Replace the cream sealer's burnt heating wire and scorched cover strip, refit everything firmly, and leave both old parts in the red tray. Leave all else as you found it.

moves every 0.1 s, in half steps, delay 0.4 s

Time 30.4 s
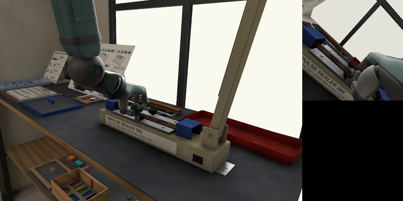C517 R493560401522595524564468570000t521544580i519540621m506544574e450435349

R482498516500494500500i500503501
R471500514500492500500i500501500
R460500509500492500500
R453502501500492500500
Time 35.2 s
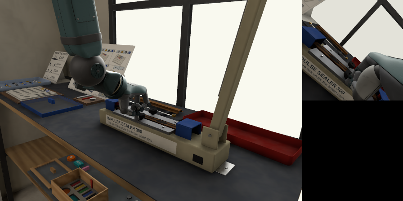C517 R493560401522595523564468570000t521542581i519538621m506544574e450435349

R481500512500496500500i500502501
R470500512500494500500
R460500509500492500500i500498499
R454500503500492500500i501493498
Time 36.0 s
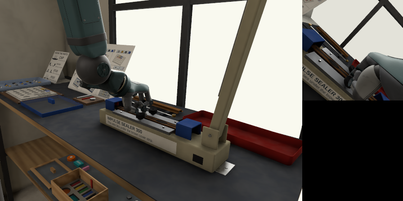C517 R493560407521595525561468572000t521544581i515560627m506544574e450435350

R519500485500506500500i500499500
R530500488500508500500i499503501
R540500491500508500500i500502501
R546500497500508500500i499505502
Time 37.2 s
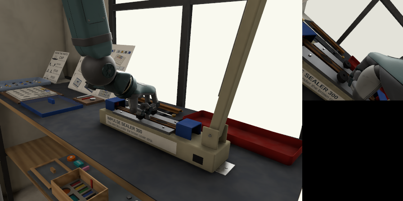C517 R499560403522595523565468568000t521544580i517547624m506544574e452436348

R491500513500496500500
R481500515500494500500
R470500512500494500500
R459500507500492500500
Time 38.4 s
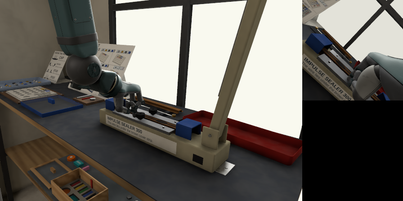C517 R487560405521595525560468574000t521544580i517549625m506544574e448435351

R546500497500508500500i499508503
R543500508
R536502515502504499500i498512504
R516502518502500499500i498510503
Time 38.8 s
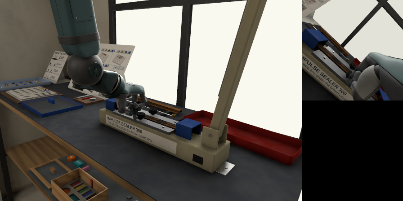C517 R491560402521595524563468571000t521542581i518541622m506544574e449434349

R497500514500498500500
R481498512500494500500i499502501
R470500512500494500500
R460500509500492500500i500499500
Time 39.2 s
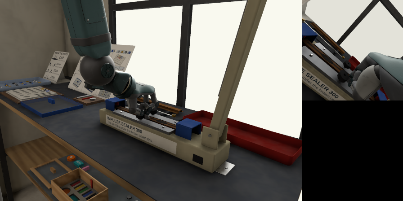C517 R499560403522595524565468569000t521544581i517548624m506544574e452436348

R454500503500492500500i501493498
R458500494500494500500i502488497
R467500486i502486496
R487500480i502488496
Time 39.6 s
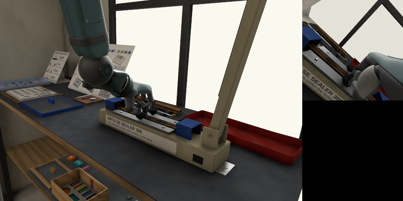C517 R495560406521595524563467571000t521544581i516556627m506544574e450436350

R505500485500502500500i500497499
R519502488498506501500i500502501
R530500488498508501500
R540498491500508500500
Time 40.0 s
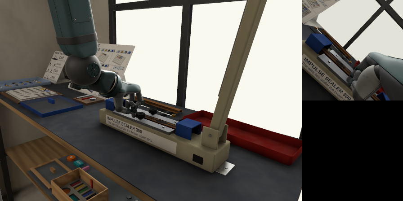C517 R487560405521595525560467573000t521544580i517547624m506544574e448435351

R544500498502508499500
R540500507i498511504
R533500514i497514505
R514502515i498507502
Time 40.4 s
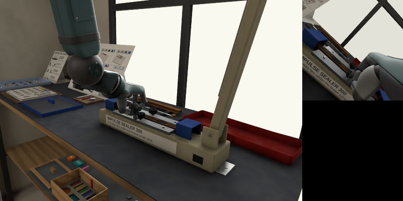C517 R491560402521595524562468571000t521544580i518542622m506544574e449434349

R498500511500498500500
R481498512500494500500i500501500
R470500512500492500500
R459502507500492500500
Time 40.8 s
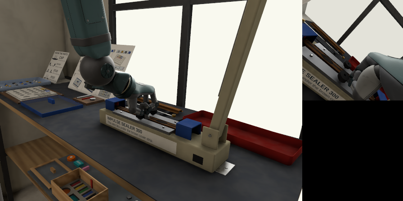C517 R498560403522595524565468569000t521544581i517548624m506544574e452436348

R453504501498492501500
R455504493498494501500i501491498
R465502487500496500500i501489497
R484498494i501493498
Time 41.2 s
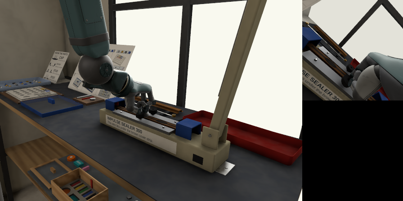C517 R495560406522594525562467571000t521544581i516555626m506544574e450436349

R495498508500498500500i500498499
R499490510i500501500
R499480503
R499478498i500502501
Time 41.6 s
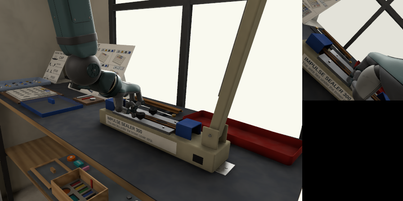C517 R487560405521595525559467574000t521544580i517547624m506544574e448435351

R498480501
R499488503
Ri499502501
hold
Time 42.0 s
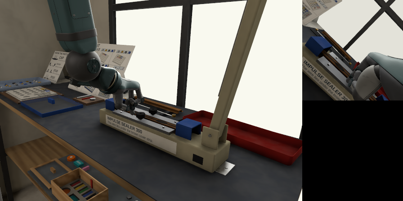C517 R487558406521595525559468574000t521544580i518545624m506544574e446433350

hold
Rt500501502i500504501m500500501
Rt499500514i498518504m499501511
Rt497484537i499537505m499511533
Rt495455541i502548501m499541547
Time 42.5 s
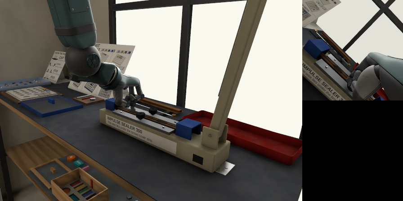C517 R487555407520595525559468574000t521544580i517547624m506544574e445431348

Rt495445527i505543497m500554539
Rt497460509i506527496m501546518
Rt499480498i505515496m502529502
Rt500493498m501514499
hold
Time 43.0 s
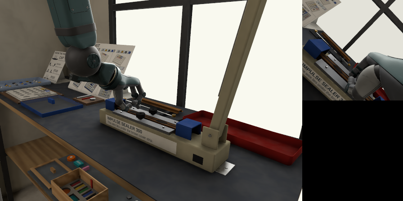C517 R487555407520595525559468574020t518531615i516578629m505554607e445431348

hold
R500490500
R500474500
R503466498496500505500
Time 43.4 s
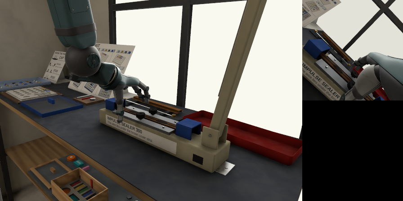C517 R487555407520595525559468574096t515489623i523605624m506604625e445431348

R511470498488502510500
R518482498481504515500
R522494498479504519500
R522500498477504520500
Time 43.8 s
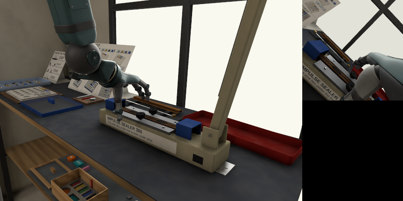C517 R487553407520595525559468574096t515488623i523606624m506606625e444430347

R519502497479504519500
R515504497483502514500
R511506498489502509500
R508506497493502504500
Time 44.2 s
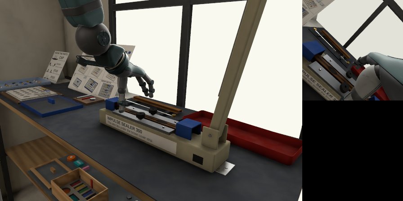C517 R490549406511598513563482576096t515488623i523606624m506607625e441425342

hold
R500500500500500500500
hold
R500500500
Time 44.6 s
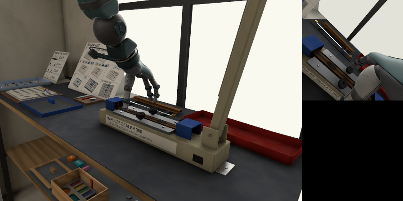C517 R493550405501600501566499575096t515488623i523606624m506607625e443426342

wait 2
Rt500516502i500486502m500490500
Rt500518502i500484502m500488500
Rt500516501i500486501m500488500
Rt500512500i500490500m500488500
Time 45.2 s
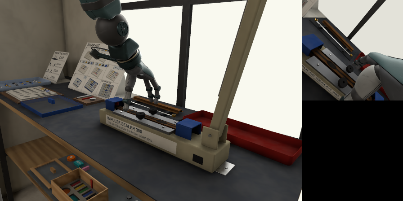C517 R493551405500600500566500575096t515488623i523606624m506607625e443426342

Rt500512500i500490500m500488500
Rt500514500i500490500m500488500
Rt500511500i500490500m500488500
Rt500503500i500491500m500489500
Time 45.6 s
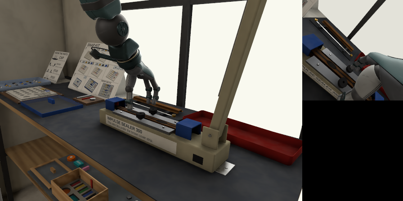C517 R493551405500600500566500575072t516505625i523590626m506594625e443426342

Rt500502500i500495500m500495500
Rt500499500m500499500
Rt500513498i500493499m500495499
Rt500502499i500497499m500498499
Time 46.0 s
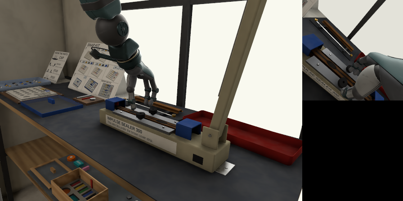C517 R493551405500600500566500575045t515519625i523578626m506579625e443426342

Rt501513497i500493498m500492498
Rt500495501i500503500m500500501
Rm500501501
hold
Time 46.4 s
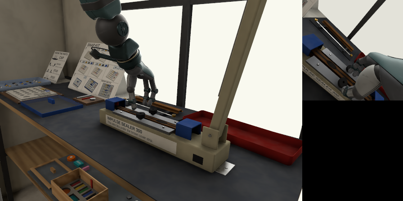C517 R493551405500600500566500575033t515524624i523571625m506573625e443426342

hold
hold
hold
hold
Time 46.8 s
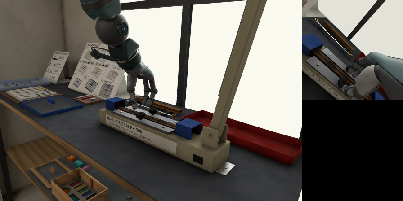C517 R493551405500600500566500575035t516522624i523572625m506572625e443426342

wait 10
R500504500
R501518502
R501528502
R498532501
R498528501
R499524498
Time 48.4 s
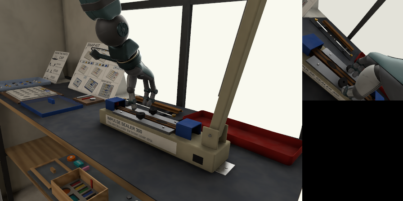C517 R493551405500600500566500575037t515521625i523573625m506573625e443427342

R500518500
hold
R500502500
hold
